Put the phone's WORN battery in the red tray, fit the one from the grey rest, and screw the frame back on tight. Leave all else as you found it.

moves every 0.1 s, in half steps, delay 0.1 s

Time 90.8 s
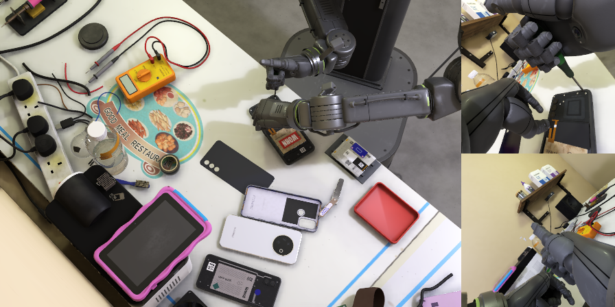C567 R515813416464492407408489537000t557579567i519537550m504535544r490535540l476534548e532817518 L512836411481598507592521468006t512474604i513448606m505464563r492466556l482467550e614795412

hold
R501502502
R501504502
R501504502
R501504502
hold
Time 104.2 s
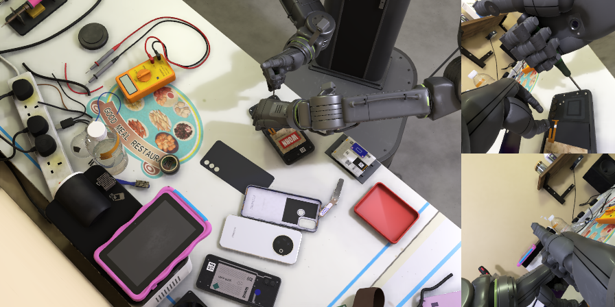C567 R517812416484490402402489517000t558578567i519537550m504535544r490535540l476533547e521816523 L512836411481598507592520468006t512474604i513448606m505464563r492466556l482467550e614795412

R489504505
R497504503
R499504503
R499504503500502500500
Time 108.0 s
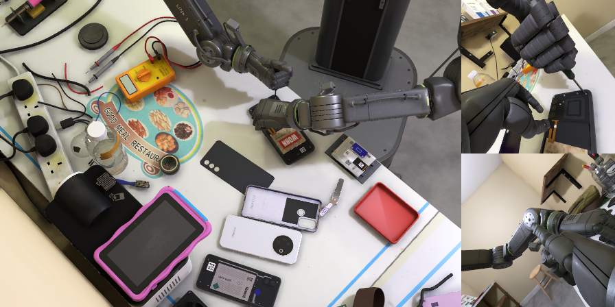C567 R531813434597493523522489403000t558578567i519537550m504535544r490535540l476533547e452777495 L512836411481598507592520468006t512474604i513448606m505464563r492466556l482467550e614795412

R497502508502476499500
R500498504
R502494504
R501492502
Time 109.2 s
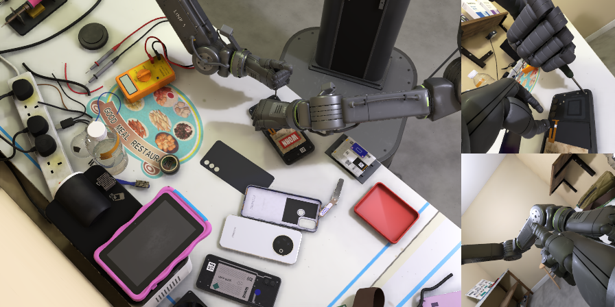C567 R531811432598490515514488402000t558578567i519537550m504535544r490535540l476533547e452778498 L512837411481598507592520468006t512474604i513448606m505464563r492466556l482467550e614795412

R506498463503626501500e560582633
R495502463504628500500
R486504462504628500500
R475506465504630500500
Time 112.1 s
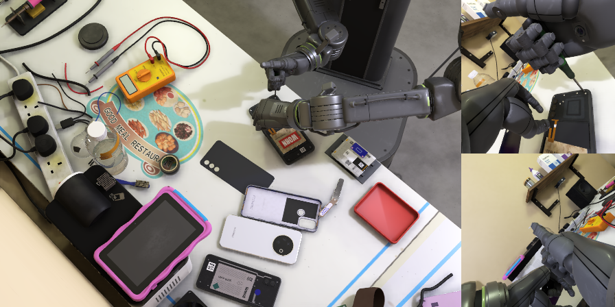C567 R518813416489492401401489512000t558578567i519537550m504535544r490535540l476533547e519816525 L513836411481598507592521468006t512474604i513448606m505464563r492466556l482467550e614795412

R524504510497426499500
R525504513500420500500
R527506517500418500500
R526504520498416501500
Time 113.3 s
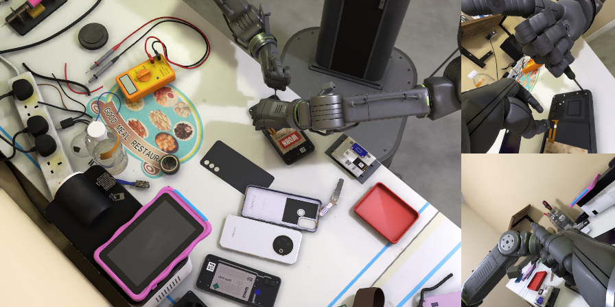C567 R531813425592492461461489409000t558578567i519537550m504535544r490535540l476533547e459788514 L512836411481598507592520468006t512474604i513448606m505464563r492466556l482467550e614795412

R501504519499452498500
R499506518499452498500
R499506518501452497500
R497506519502452499500
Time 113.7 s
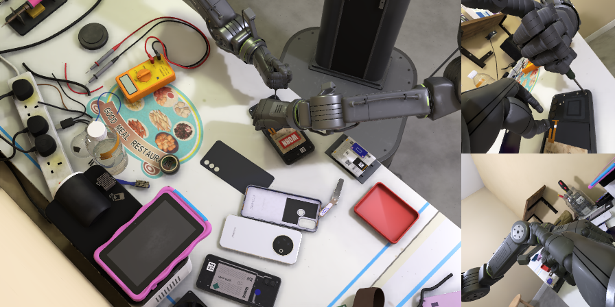C567 R532813429599492488487489401000t558578567i519537550m504535544r490535540l476533547e454782505 L512836411481598507592520468006t512474604i513448606m505464563r492466556l482467550e614795412

R497506519502452499500l500501498
R496506517499452498500
R494506518501452497500
R494506516502456499500
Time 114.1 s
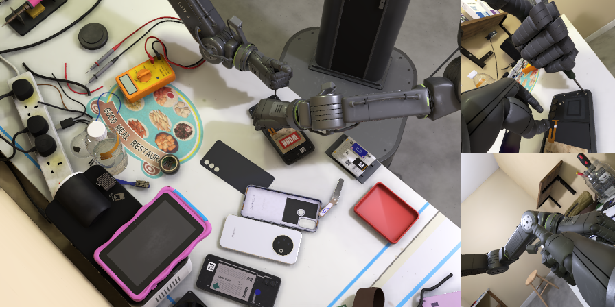C567 R531813433598492516515489402000t558578567i519537550m504535544r490535540l477533546e452778497 L512836411481598507592520468006t512474604i513448606m505464563r492466556l482467550e614795412

R494504511502464499500
R497502508502476499500
R500498504
R502494504
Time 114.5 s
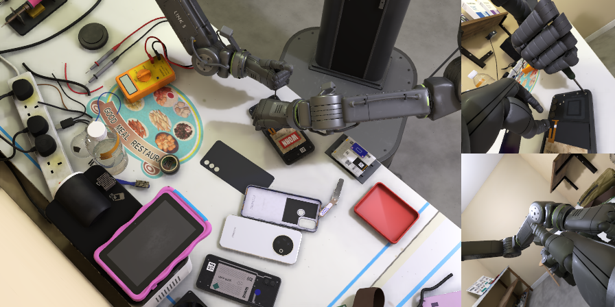C567 R530813435594492534533489406000t558578567i519537550m504535544r490535540l477533546e452777492 L512836411481598507592520468006t512474604i513448606m505464563r492466556l482467550e614795412

R501490502
hold
hold
hold
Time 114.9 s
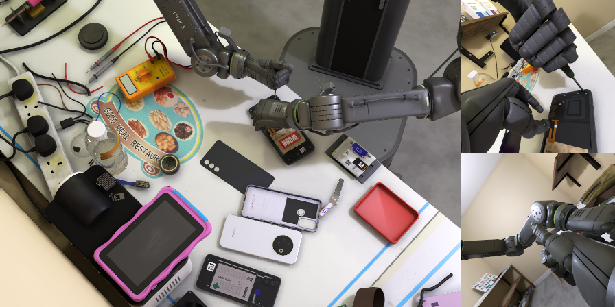C567 R530812435593492535534490407000t558578567i519537550m504535544r490535540l477533546e452776492 L512836411481598507592520468006t512474604i513448606m505464563r492466556l482467550e614795412

hold
hold
R507496486499542498500
R512494471499586498500
R509494464499618498500
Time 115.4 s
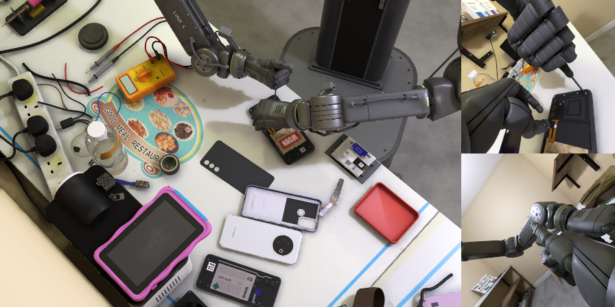C567 R531812433597491523522489403000t558578567i519537550m504535544r490535540l477533546e452778498 L512837411481598507592520468006t512474604i513448606m505464563r492466556l482467550e614795412

R504498464503626501500e560582633
R495502463504628500500
R486504462504628500500
R475506465504630500500e693630614
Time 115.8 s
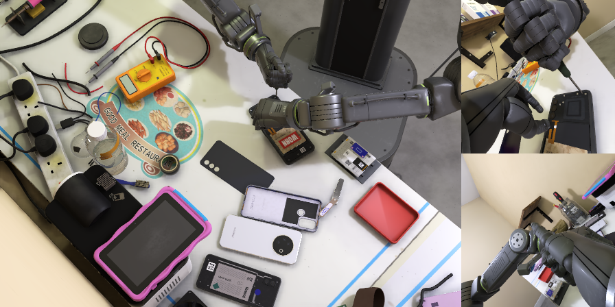C567 R531810424588489454452488413000t558578567i519537550m504535544r490535540l477533546e466795520 L512836411481598507592520468006t512474604i513448606m505464563r492466556l482467550e614795412

R464508472506634500500e722616578
R458510478506634500500
R458508483506634498500
R457508490504634498500
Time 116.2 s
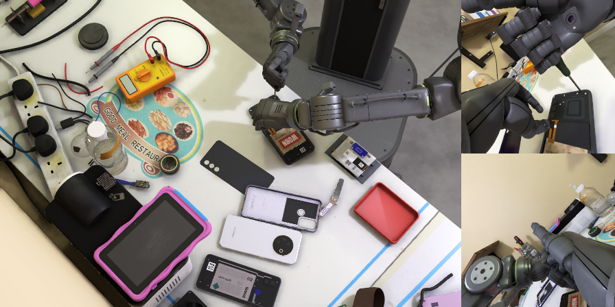C567 R523811417531490406405489470000t558578567i519536550m504535544r490535540l477533546e503812529 L512836411481598507592520468006t512474604i513448606m505464563r492466556l482467550e614795412

R460506497504626498500
R473506503504590498500e648514434
Re581504460
R497504503
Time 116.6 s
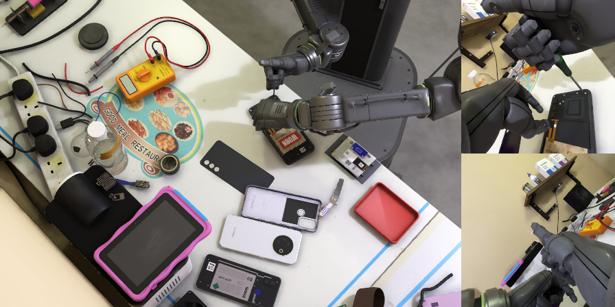C567 R515812416468491406406489533000t558578567i519536550m504535544r490535540l477533546e530817519 L513836411481598507592521468006t512474604i513448606m505464563r492466556l482467550e614795412

R499504503
R499504503
R500504500
hold
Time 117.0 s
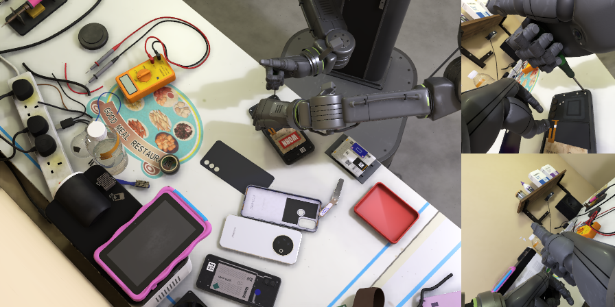C567 R514813416464491407408489537000t558578567i519536550m504535544r490535540l477533546e532817518 L512836411481598507592520468006t512474604i513448606m505464563r492466556l482467550e614795412

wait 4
R499500503
hold
hold
hold
R499496503
R499492503498500501500
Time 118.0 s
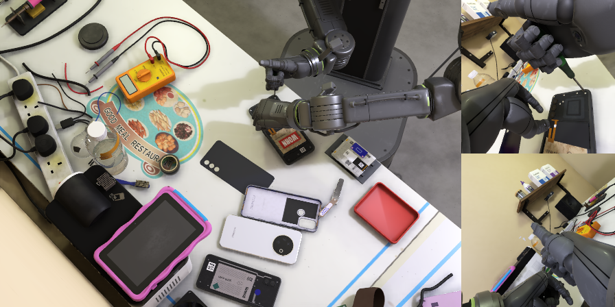C567 R514813416464492407408489537000t558578567i519536550m504535544r490535540l477533546e532817518 L512836411481598507592521468006t512474604i513448606m505464563r492466556l482467550e614795412

R501490502
hold
hold
R500498500
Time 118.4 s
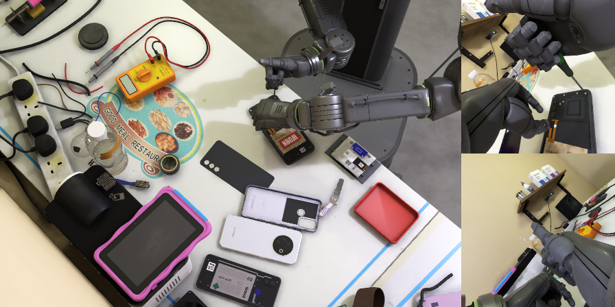C567 R514812416464491407408489537000t558578567i519536550m504535544r490535540l477533546e532817518 L512836411481598507592521468006t512474604i513448606m505464563r492466556l482467550e614795412

hold
R500502500
hold
R501504502
R501504502
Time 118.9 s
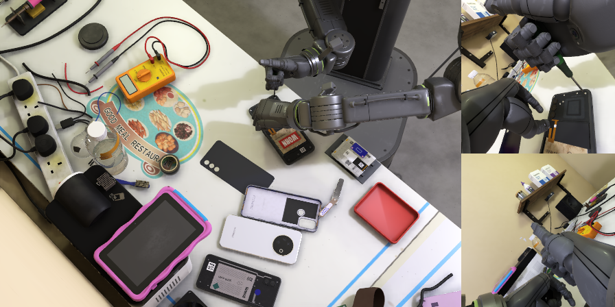C567 R514813416464491407408489537000t558578567i519536550m504535544r490535540l477533546e531817518 L512836411481598507592521468006t512474604i513448606m505464563r492466556l482467550e614795412

R501504502
hold
hold
R499498503
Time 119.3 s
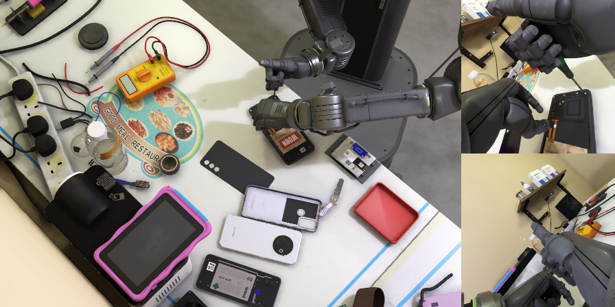C567 R514813416464491407408489537000t558578567i519536550m504535544r490535540l477533546e532817518 L513836411481598507592521468006t512474604i513448606m505464563r492466556l482467550e614795412

R499494503
hold
R501494502
hold
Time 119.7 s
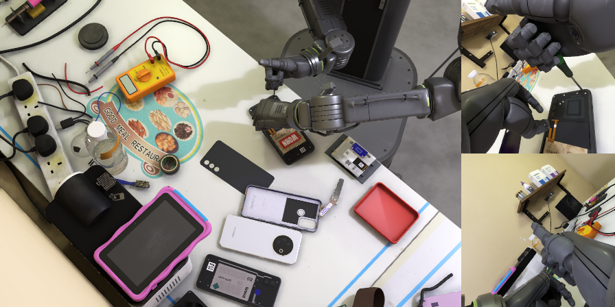C567 R514813416464491407408489537000t558578567i519536550m504535544r490535540l477533546e532817518 L512836411481598507592521468006t512474604i513448606m505464563r492466556l482467550e614795412

R503496501
R503498501
R501500502
R501504502
hold
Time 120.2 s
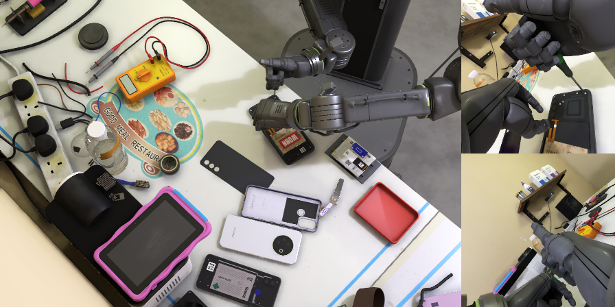C567 R514812416464491407408489537000t558578567i519536550m504535544r490535540l477533546e532817518 L512836411481598507592521468006t512474604i513448606m505464563r492466556l482467550e614795412

R501504502
R501504502
hold
hold
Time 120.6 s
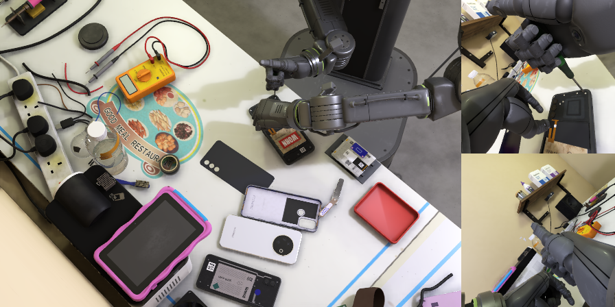C567 R514813416464491407408489537000t558578567i519536550m504535544r490535540l477533546e532817518 L513836411481598507592521468006t512474604i513448606m505464563r492466556l482467550e614795412

R500504504
R502506504
R504506505498492501500
R508506503498482501500
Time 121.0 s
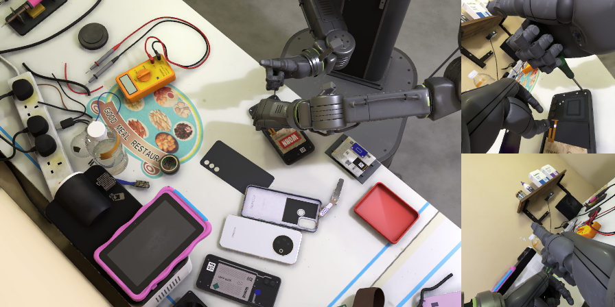C567 R515813416465491407407489536000t558578567i519536550m504535544r490535540l477533546e531817518 L513836411481598507592521468006t512474604i513448606m505464563r492466556l482467550e614795412

R510506502497470499500
R514506503499460498500
R517506504499452498500e418494537
R519506505498444501500e395490535
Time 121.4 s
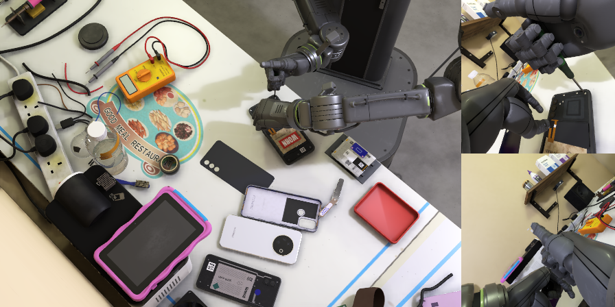C567 R517813416485492401402489516000t558578567i519536550m504535544r490535540l477533546e523816524 L513836411481598507592521468006t512474604i513448606m505464563r492466556l482467550e614795412

R523506508498434501500e378482534
R524506511497428499500e370472531
R526506515497422499500
R525506518497418499500
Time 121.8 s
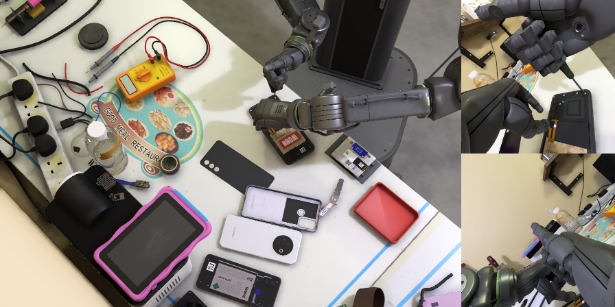C567 R523813416525491403403489476000t558578567i519536550m504535544r490535540l477533546e502812529 L513836411481598507592521468006t512474604i513448606m505464563r492466556l482467550e614795412

R524506520497416499500
R520506522499416498500
R519506525499416498500
R515506526499420498500
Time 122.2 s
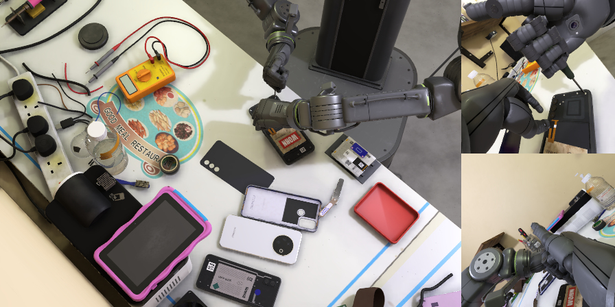C567 R528813420567491427426489434000t558578567i519536550m504535544r490535540l477533546e478802527 L512836411481598507592520468006t512474604i513448606m505464563r492466556l482467550e614795412

R511506526500428500500
R507506523502434499500
R504506520502442499500
R503506518501448497500
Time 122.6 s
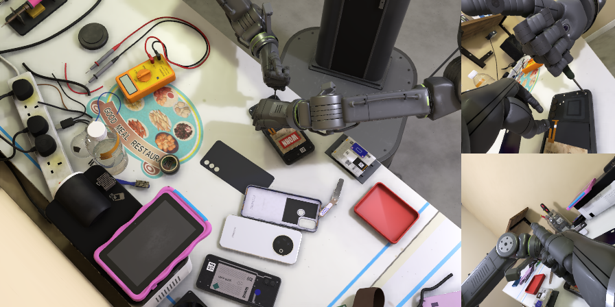C567 R531813425590492458458489410000t558578567i519536550m504535544r490535540l477533546e461790516 L512836411481598507592520468006t512474604i513448606m505464563r492466556l482467550e614795412

R501506519499450498500
R500506520499452498500
R499506518500452500500
R499506518502452499500
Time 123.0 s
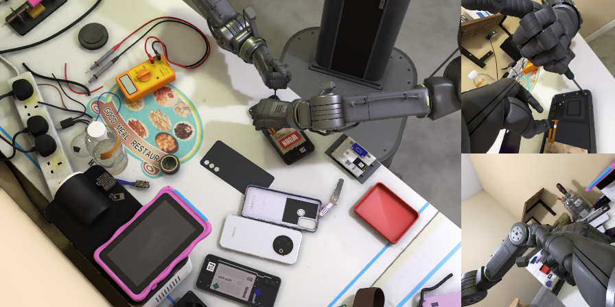C567 R531813429598491485484488402000t558578567i519536550m504535544r490535540l477533546e455783507 L512836411481598507592520468006t512474604i513448606m505464563r492466556l482467550e614795412

R497506519502452499500
R494506518502452499500
R494506518502452499500
R494506516502452499500
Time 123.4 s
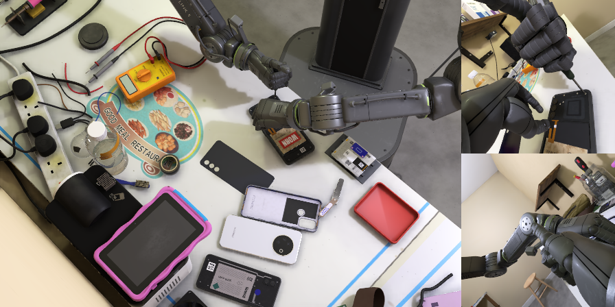C567 R531813432599492512512489401000t558578567i519536550m504535544r490535540l477533546e452779499 L512836411481598507592520468006t512474604i513448606m505464563r492466556l482467550e614795412

R494506516502458499500
R495506513502464499500
R495502509502476499500
R498498505
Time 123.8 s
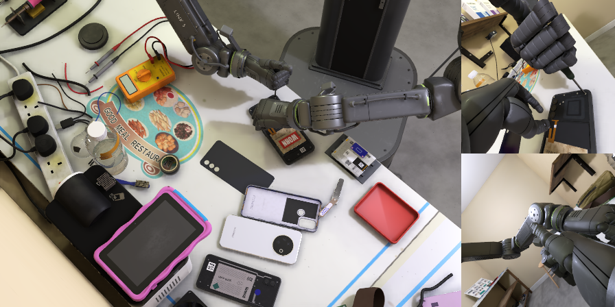C567 R530813435594492534533489406000t558578567i519536550m504535544r490535540l477533546e452777492 L512836411481598507592520468006t512474604i513448606m505464563r492466556l482467550e614795412

R499494503
R501492502
hold
R503494503
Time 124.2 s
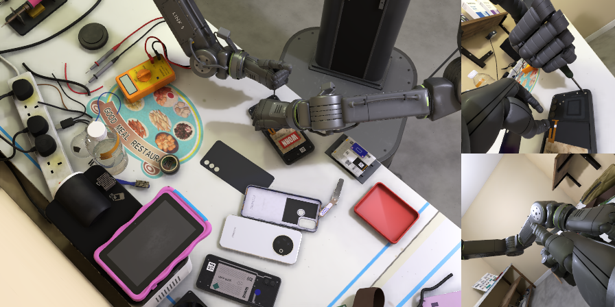C567 R529812435593491535534490407000t558578567i519536550m504535544r490535540l477533546e452776492 L512836411481598507592520468006t512474604i513448606m505464563r492466556l482467550e614795412

hold
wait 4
R504500500
hold
hold
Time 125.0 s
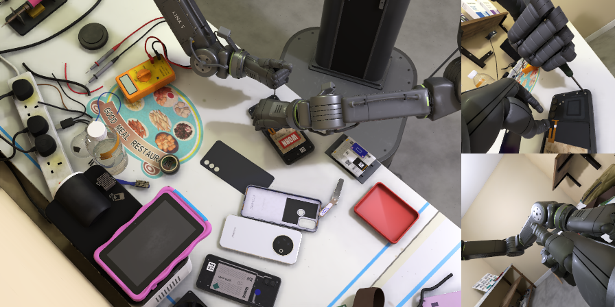C567 R530812435593491535534490407000t558578567i519536550m504535544r490535540l477533546e452776492 L512836411481598507592520468006t512474604i513448606m505464563r492466556l482467550e614795412

hold
R507496486497544499500
R512492471497586499500
R511494463499618498500
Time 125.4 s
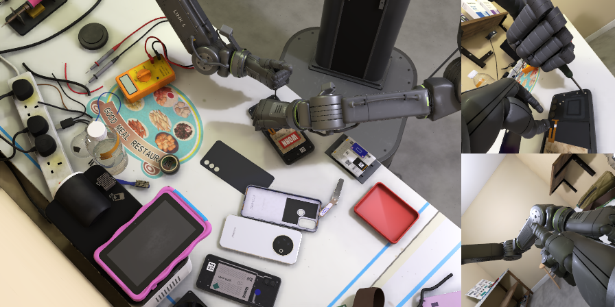C567 R531811432598490515514488402000t558578567i519536550m504535544r490535540l477533546e452778498 L512837411481598507592520468006t512474604i513448606m505464563r492466556l482467550e614795412

R506498463502626499500e560582633
R497502462504628500500
R486504462504628500500
R475506465506630500500
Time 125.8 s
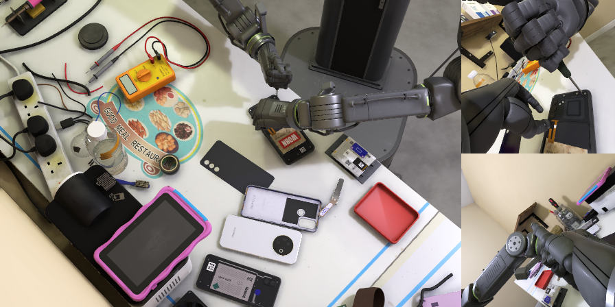C567 R531810422583489446445487418000t558578567i519536550m504535544r490535540l477533546e467795520 L512836411481598507592520468006t512474604i513448606m505464563r492466556l482467550e614795412

R464508472506634500500e722618580
R458508478506634500500
R456508484506634500500
R455508491504634498500e713556445
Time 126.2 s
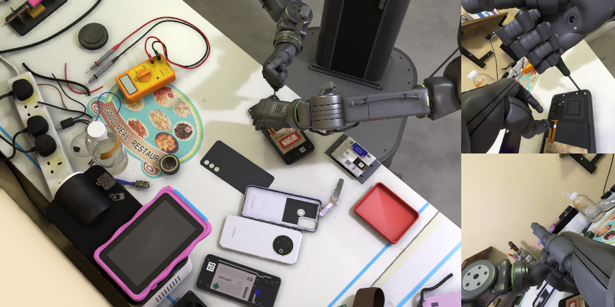C567 R522811416522490403403489479000t558578567i519536550m504535544r490535540l477533546e504813529 L512836411481598507592520468006t512474604i513448606m505464563r492466556l482467550e614795412

R459506495503626497500e697534417
R474504500501590497500e640514430
R488504503e581504460
Re538498486
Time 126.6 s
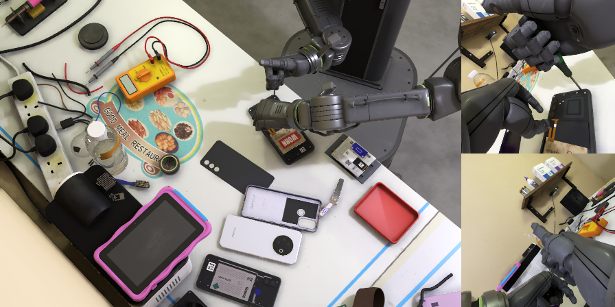C567 R515812416466491406407489535000t558578567i519536550m504535544r490535540l477533546e529817518 L513836411481598507592521468006t512474604i513448606m505464563r492466556l482467550e614795412

R498504505
R499504503
R501504502
hold
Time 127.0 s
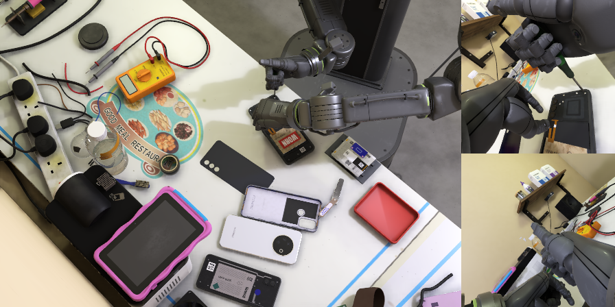C567 R514813416464491407408490537000t558578567i519536550m504535544r490535540l477533546e531817518 L512836411481598507592521468006t512474604i513448606m505464563r492466556l482467550e614795412

R501502502
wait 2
R501498502
R501494502
R501492502
hold
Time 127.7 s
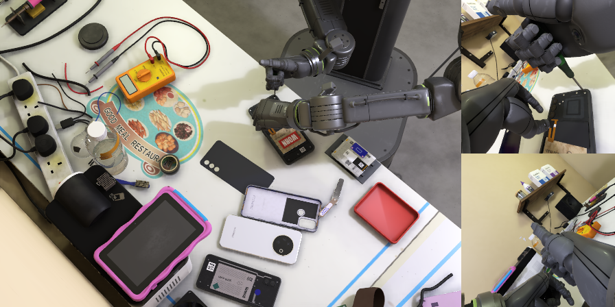C567 R514813416464491407408490537000t558578567i519536550m504535544r490535540l477533546e532817518 L512836411481598507592521468006t512474604i513448606m505464563r492466556l482467550e614795412

hold
hold
R500500500
R500502500
R501504502
